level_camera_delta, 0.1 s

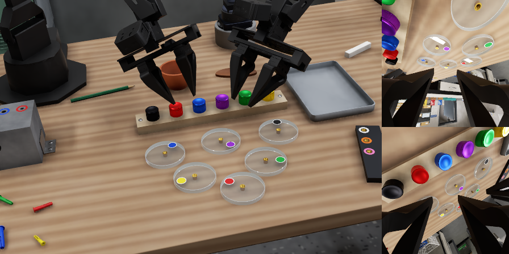R -58 457 753, 35 85 -40, 90 -42 -10, 40. L 50 448 717, -53 70 -49, 68 1 -73, 36. Camera 1258, -5 57 82, 100 9 0

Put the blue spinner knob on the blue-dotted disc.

R504501507516513498501 L498503501500500500500
